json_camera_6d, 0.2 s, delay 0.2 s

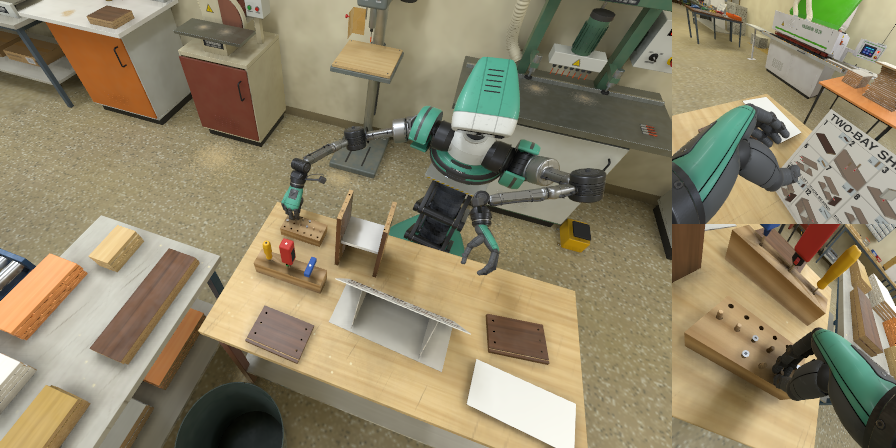R -168 -35 1457, -3 60 80, -34 75 -57, 0, tips 15 40 124, 24 53 126, 7 54 125, -10 41 62, -22 40 56. L 436 134 1084, -56 82 9, -70 -53 48, 42, tips 15 -18 124, 21 -75 126, 3 -75 125, -13 -76 122, -28 -78 109. Base. Camera 1209, 3 -60 -80
{"right": {"position": [-0.168, -0.035, 1.457], "rotation": [0.941, 0.285, -0.181, -0.337, 0.746, -0.575], "gripper": 0.000, "thumb": [0.015, 0.040, 0.124], "index": [0.024, 0.053, 0.126], "middle": [0.007, 0.054, 0.125], "ring": [-0.010, 0.041, 0.062], "little": [-0.022, 0.040, 0.056]}, "left": {"position": [0.436, 0.134, 1.084], "rotation": [-0.445, -0.209, -0.871, -0.698, -0.529, 0.483], "gripper": 0.042, "thumb": [0.015, -0.018, 0.124], "index": [0.021, -0.075, 0.126], "middle": [0.003, -0.075, 0.125], "ring": [-0.013, -0.076, 0.122], "little": [-0.028, -0.078, 0.109]}, "base": [0.000, 0.000, 0.000]}

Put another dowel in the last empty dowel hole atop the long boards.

{"right": {"position": [-0.164, -0.060, 1.423], "rotation": [0.941, 0.285, -0.181, -0.337, 0.746, -0.575], "gripper": 0.000, "thumb": [0.015, 0.043, 0.123], "index": [0.023, 0.051, 0.125], "middle": [0.007, 0.053, 0.124], "ring": [-0.010, 0.041, 0.062], "little": [-0.021, 0.040, 0.056]}, "left": {"position": [0.436, 0.134, 1.084], "rotation": [-0.444, -0.208, -0.871, -0.698, -0.529, 0.483], "gripper": 0.042, "thumb": [0.015, -0.017, 0.124], "index": [0.021, -0.075, 0.125], "middle": [0.004, -0.076, 0.126], "ring": [-0.013, -0.075, 0.122], "little": [-0.028, -0.078, 0.109]}, "base": [0.000, 0.000, 0.000]}
